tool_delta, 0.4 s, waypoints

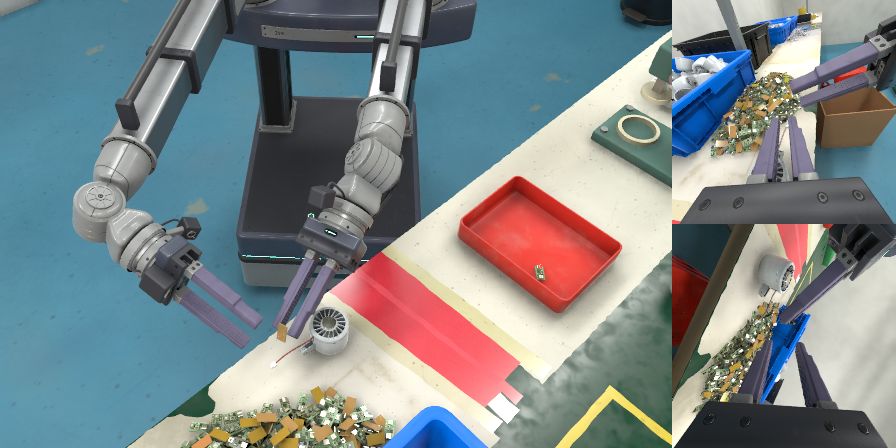R -110 698 395, 79 31 -53, 43 -90 12, 34. L -58 717 412, -46 39 -80, -85 7 53, 12. Camera 803, 0 78 63, 100 0 0

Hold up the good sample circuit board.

R500502502500499499500 L515504521476500458498
